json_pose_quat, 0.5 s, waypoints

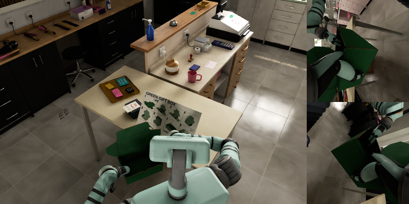R 430 -106 949, 34 -2 -94, 2 100 -2, 4, tips 13 31 104, 16 48 105, 4 48 105. L 418 105 942, 54 4 -84, -5 100 2, 5, tips 11 -32 103, 18 -49 104, 4 -50 105. Base. Camera -354 230 2113, 70 -29 -65, -40 -92 -2
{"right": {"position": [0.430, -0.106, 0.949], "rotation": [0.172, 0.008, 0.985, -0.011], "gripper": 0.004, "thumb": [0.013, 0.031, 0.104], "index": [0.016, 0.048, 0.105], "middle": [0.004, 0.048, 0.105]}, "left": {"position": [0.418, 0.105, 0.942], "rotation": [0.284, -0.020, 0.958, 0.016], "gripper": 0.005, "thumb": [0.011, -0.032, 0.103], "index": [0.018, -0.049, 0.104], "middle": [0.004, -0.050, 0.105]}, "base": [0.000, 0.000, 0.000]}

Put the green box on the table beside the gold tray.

{"right": {"position": [0.430, -0.105, 0.948], "rotation": [0.171, 0.008, 0.985, -0.012], "gripper": 0.000, "thumb": [0.015, 0.050, 0.096], "index": [0.016, 0.034, 0.099], "middle": [0.004, 0.042, 0.103]}, "left": {"position": [0.419, 0.106, 0.942], "rotation": [0.285, -0.022, 0.958, 0.017], "gripper": 0.000, "thumb": [0.011, -0.044, 0.099], "index": [0.017, -0.041, 0.102], "middle": [0.004, -0.046, 0.103]}, "base": [0.101, 0.121, -0.101]}
